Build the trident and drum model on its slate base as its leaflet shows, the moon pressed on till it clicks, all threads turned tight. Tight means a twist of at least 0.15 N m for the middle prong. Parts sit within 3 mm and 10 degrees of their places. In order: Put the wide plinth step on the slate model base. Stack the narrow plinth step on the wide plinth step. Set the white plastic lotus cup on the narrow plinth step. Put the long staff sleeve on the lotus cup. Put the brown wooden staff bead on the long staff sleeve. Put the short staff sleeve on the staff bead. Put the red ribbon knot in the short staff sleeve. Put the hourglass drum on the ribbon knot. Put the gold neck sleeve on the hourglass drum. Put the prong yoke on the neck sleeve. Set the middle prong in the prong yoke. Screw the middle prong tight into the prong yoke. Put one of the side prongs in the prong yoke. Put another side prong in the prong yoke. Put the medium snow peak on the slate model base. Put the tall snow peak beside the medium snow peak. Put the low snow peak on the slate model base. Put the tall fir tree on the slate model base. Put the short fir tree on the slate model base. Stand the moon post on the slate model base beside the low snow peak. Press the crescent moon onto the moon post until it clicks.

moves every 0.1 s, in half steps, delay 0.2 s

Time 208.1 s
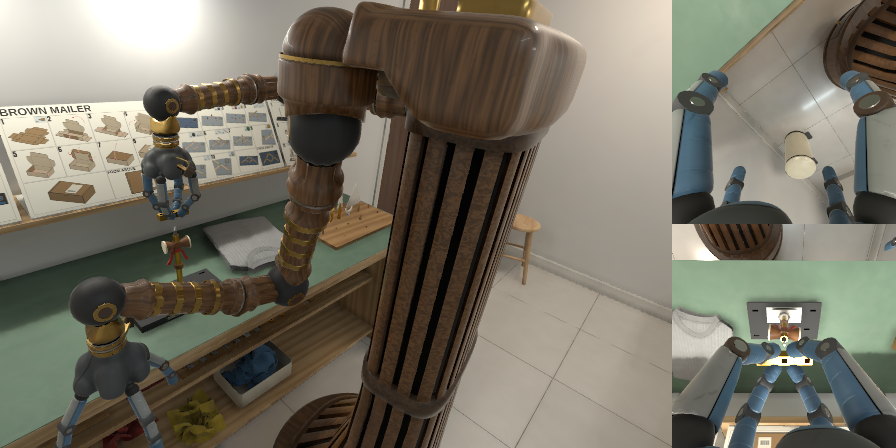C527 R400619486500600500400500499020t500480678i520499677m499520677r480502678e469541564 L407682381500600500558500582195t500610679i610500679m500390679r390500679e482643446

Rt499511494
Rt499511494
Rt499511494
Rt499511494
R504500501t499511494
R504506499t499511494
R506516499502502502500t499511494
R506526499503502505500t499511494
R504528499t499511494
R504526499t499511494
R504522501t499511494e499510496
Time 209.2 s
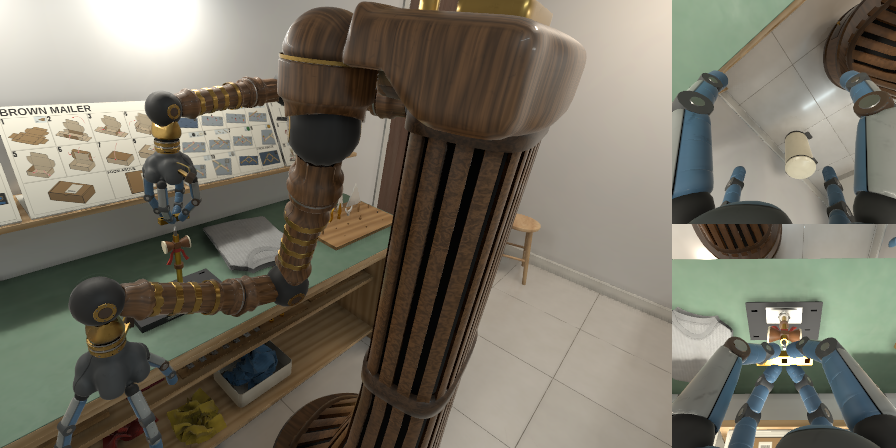C527 R400623486499600501400499500020t500480678i520499677m499520678r480502678e469543564 L407683381500600500558500582195t500610679i610500679m500390679r390500679e482643446

R504522501t499511494e499510496
R504520499t499511494e499512496
R504520501500496500500t499511494e499514496
R504514499500492500500t499511494e499510496
R504510499500494502500t499511494e498506498
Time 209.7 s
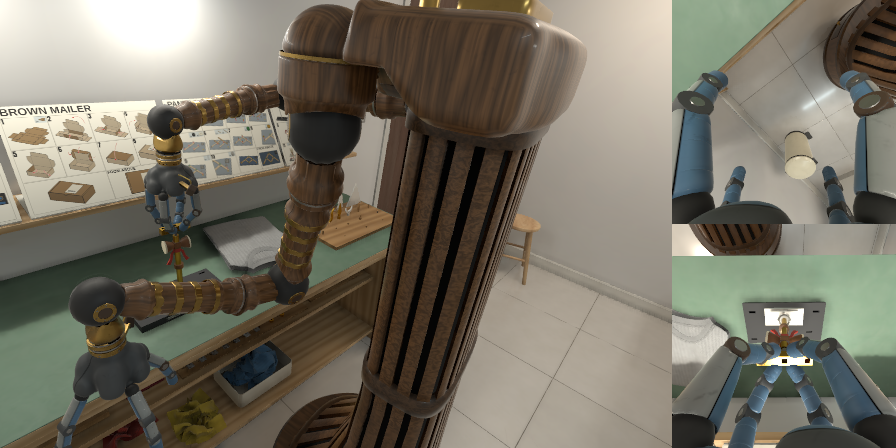C527 R400630486498600502400498500021t500480678i520499677m499520678r480502678e469546564 L407683381500600500558500582195t500610679i610500679m500390679r390500679e483642446

R504504499500496502500t499511494
Rt498511494
Rt498511494
Rt498511494
Rt498511494
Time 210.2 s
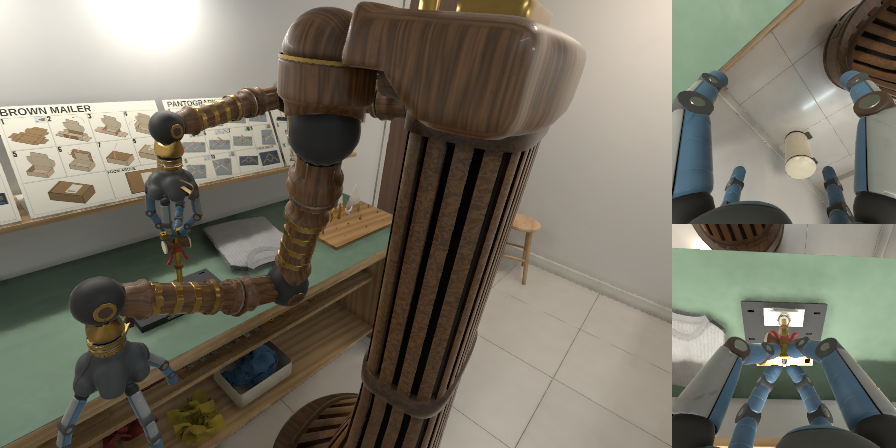C527 R400633486498600502400498496020t500480677i520499677m499520678r480502678e469548564 L407683381500600500558500582195t500610679i610500679m500390679r390500679e483643446

Rt498511494
Rt498511494m511486492
Rt498511494
Rt498511494
Rt499506497i493504497m504493497r507496497
Rt500501500i499500500m500499500r501500500
Rt500499500i501500500m500501500r499500500
Rt500498500i502501500m501501500r499499500
Rt500497499i503501499m501502499r499498499
Rt500497500i503501500m502502499r498498499
Rt500492501i508501501m502508500r491497500
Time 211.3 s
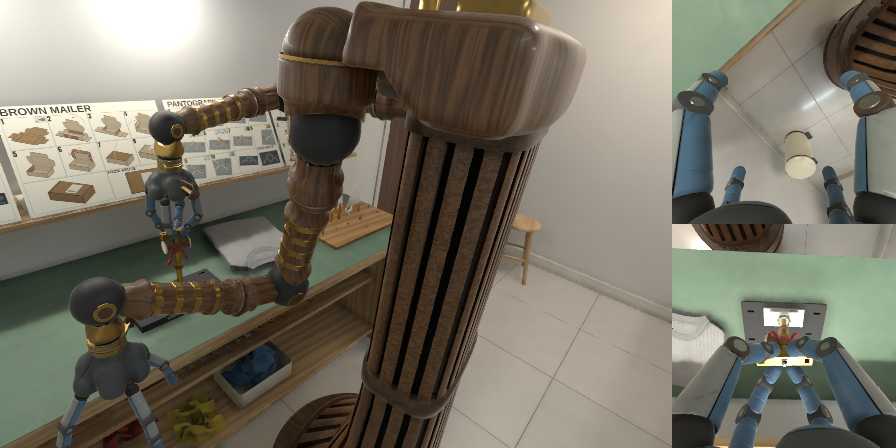C527 R400633486498600502400498496024t500478678i521498678m497522678r478504679e469548564 L407683381500600500558500582195t500610679i610500679m500390679r390500679e483643446

Rm503510500r490497500
Ri506501501m502509501
Rm501503501r497499501
Rt500499500i502500500r500500501
Ri501500500
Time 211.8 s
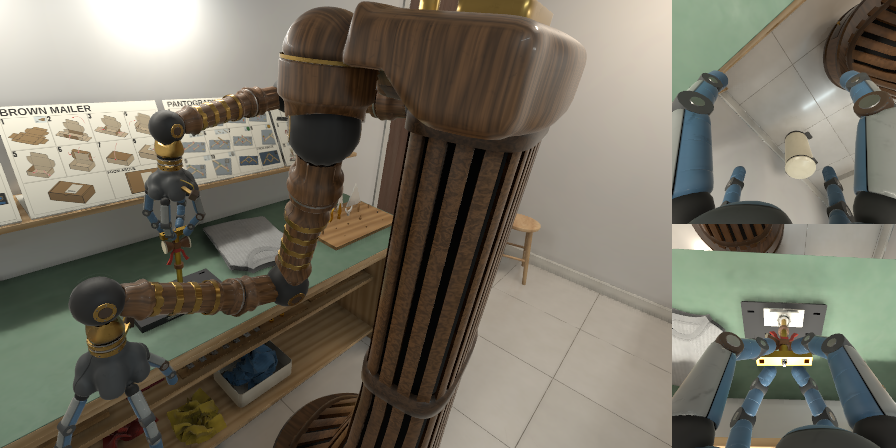C527 R400633486498600502400498495042t500470679i529500678m500532678r469500678e469547564 L407682381500600500558500582195t500610679i610500679m500390679r390500679e483643446

Rm500499500
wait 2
R504488501
R508476503
R517460517
R530452534
R548462558e534476557
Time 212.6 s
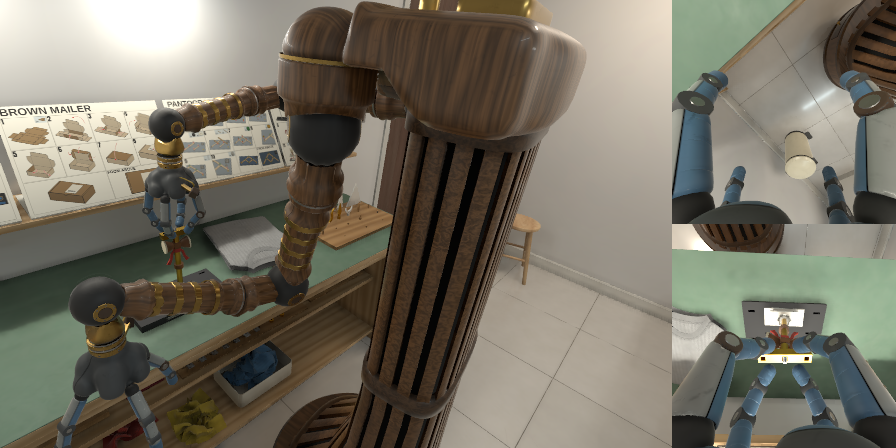C527 R400630486498600502400498496043t500469679i531500679m500532679r468500679e469546564 L407683381500600500558500582195t500610679i610500679m500390679r390500679e483643446

R562482574e551486575
R568496586e562498581
R570506586e567504577
R568512586501502496500e568506572 Le498504498
R566514585e571504568
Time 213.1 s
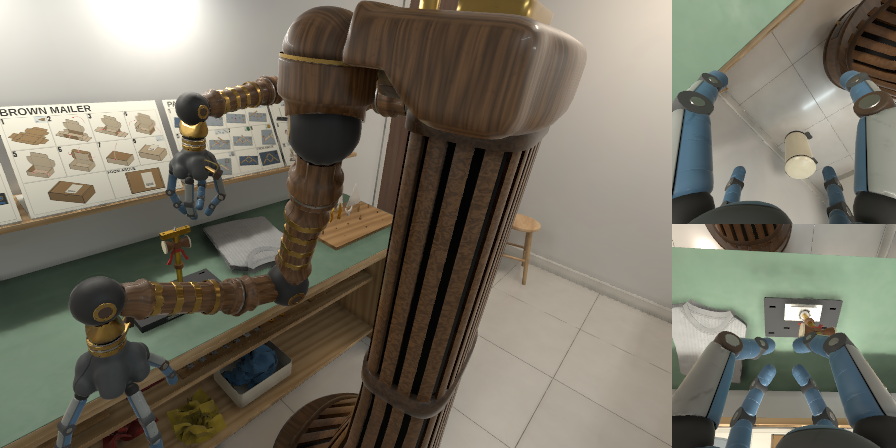C527 R413623503497600502400497495043t500469679i531500679m500532679r469500679e481542582 L407682381500600500558500582195t500610679i610500679m500390679r390500679e483643446

R568516584e575508565
R568516584e580508562
R568520586e586506561
R566520585e588504555
R566518585498502498500e591504549
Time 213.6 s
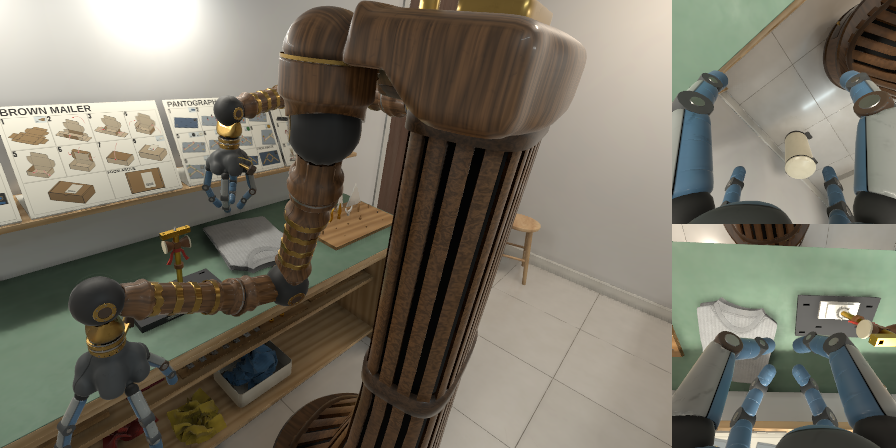C527 R429627524498600502400498496043t500469679i531500679m500531679r469500679e501543601 L407682381500600500558500582195t500610679i610500679m500390679r390500679e482643446

R566518583e590500543
R566520583
R566520583
R566520583e593500527
R566520583e595496524
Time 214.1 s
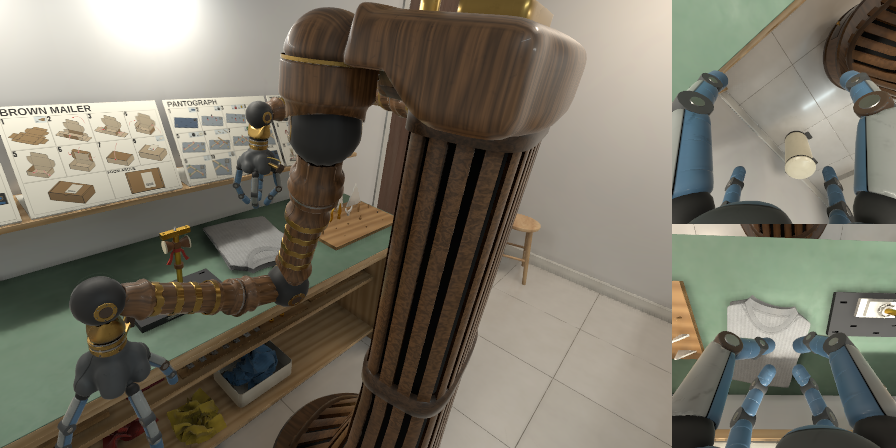C527 R446632547498600501400498497043t500469679i531500679m500531679r469500679e527544615 L407682381500600500558500582195t500610679i610500679m500390679r390500679e482643445

R564520583e596496520
R566522581500502498500e589500512
R564520583e588500508
R564520583e589500504
R564522581e586500500
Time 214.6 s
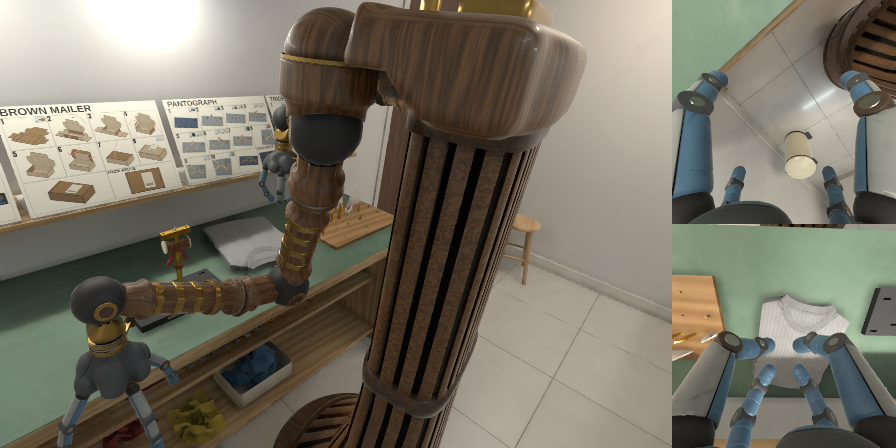C527 R465639573499600500400499497043t500469679i531500679m500531679r469500679e555544622 L407682382500600500558500582195t500610679i610500679m500390679r390500679e482643445

R564520581e582496497 Le500500500
R566522583e578496494
R564522583500502500500e573498491
R562518581e565494490
R564520581
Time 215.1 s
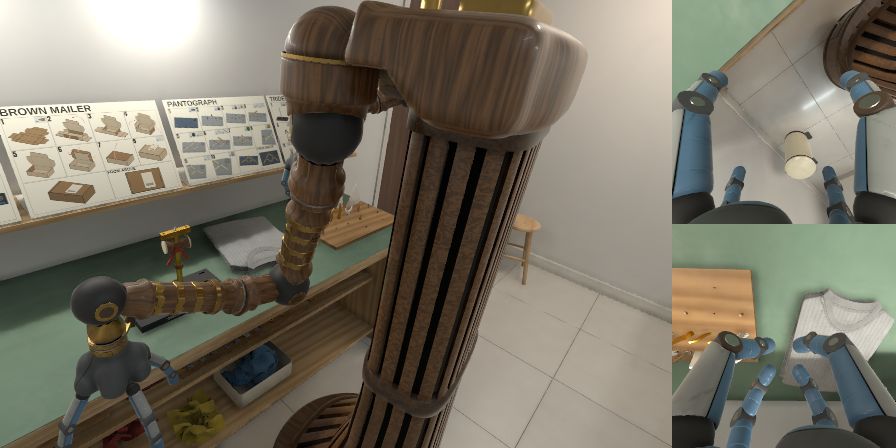C527 R481645594499600500400499498043t500469679i531500679m500531679r469500679e580543621 L407682382500600500558500582195t500610679i610500679m500390679r390500679e482643446

R564522581
R564522581502502498500e549500487
R562524581e541504487
R562524581e539506487
R562526581e533510488
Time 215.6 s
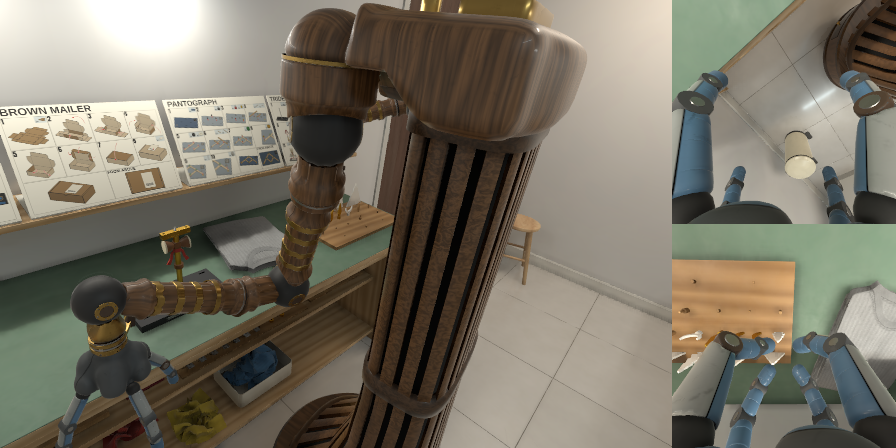C527 R500652619499600500400499499043t500469679i531500679m500531679r469500679e598543618 L407682382500600500558500582195t500610679i610500679m500390679r390500679e482644445

R562526581e528510489
R559530576500502500500e522518490
R554532569e518520491
R546532557
R535528543
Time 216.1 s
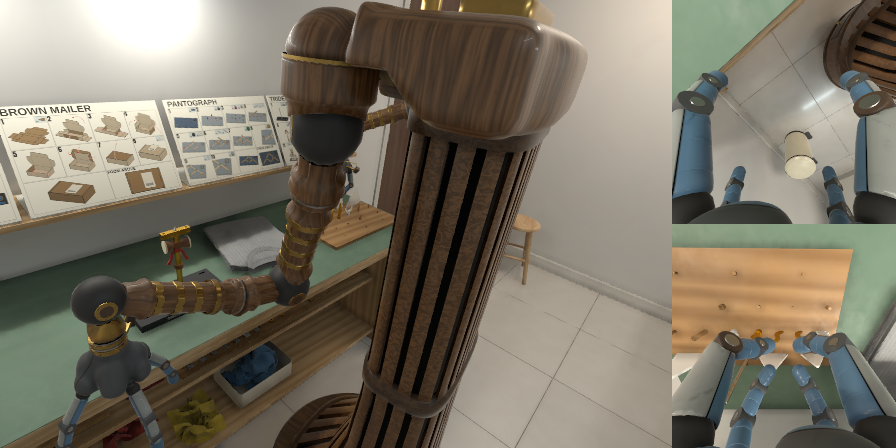C527 R517660642500600499400500499043t500469679i531500679m500531679r469500679e608546614 L407682382500600500558500582195t500610679i610500679m500390679r390500679e482643445

R521522528
R512516514
R507508505
hold
hold
